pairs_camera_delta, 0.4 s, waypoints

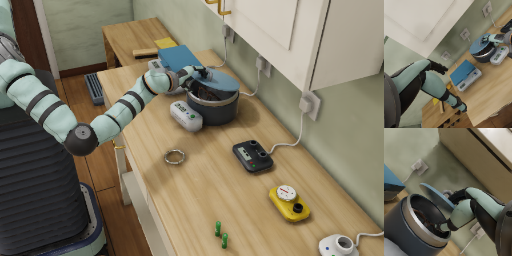R 18 -156 1363, 52 34 78, 62 -78 -7, 51, tips 13 8 104, 18 71 105, 4 71 105. L -280 -454 1297, -1 77 64, -92 24 -30, 81, tips 13 10 103, 18 -89 104, 3 -89 105. Camera 900, 0 -77 -64

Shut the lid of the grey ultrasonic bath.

R: position x=-13 y=+36 z=+18 rotation rx=-0.1 ry=-0.3 rz=+0.1 grip=-1 thumb thumb_x=+0 thumb_y=+0 thumb_z=+0 index index_x=-1 index_y=-1 index_z=+1 middle middle_x=-1 middle_y=+0 middle_z=+0 | L: position x=+0 y=+0 z=+0 rotation rx=+0.0 ry=+0.0 rz=-0.1
